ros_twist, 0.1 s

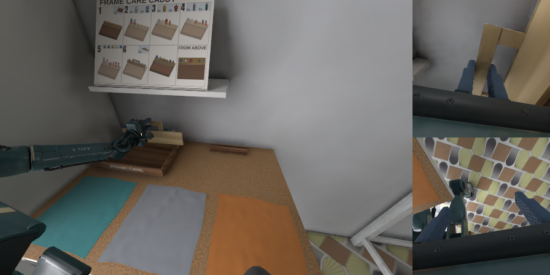R 255 -352 180, 0 1 -100, 0 -100 -1, 110. L 600 480 169, 99 15 1, 1 0 -100, 21. Base. Head 18 33. Camera 114 28 475, 80 26 -55, 31 -95 0

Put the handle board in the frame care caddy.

right_twist: {linear: {x: 0.000, y: 0.000, z: 0.000}, angular: {x: 0.00, y: 0.00, z: 0.00}}
right_gripper: {position: 0.110}
left_twist: {linear: {x: 0.008, y: 0.116, z: -0.017}, angular: {x: 0.03, y: 0.06, z: 0.03}}
left_gripper: {position: 0.000}
cmd_vel: {linear: {x: 0.000, y: 0.000}, angular: {z: 0.00}}
head: {pan: 0.00, tilt: 0.00}
